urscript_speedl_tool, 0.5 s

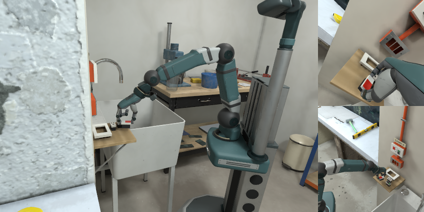R -132 382 851, -3 100 4, -97 -2 -26, 25, tips 14 19 124, 15 74 125, 6 44 67. Base. Camera 437, 2 33 94, 100 -6 0

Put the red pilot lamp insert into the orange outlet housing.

speedl(in_tool([0.007, 0.029, -0.049, -0.11, 0.82, 1.08]), a=5)
rq_move(229)
set_thumb([0.000, 0.000, 0.000])
set_index([0.000, 0.000, 0.000])
set_middle([0.000, 0.002, -0.004])
set_base([0.000, 0.000, 0.000])
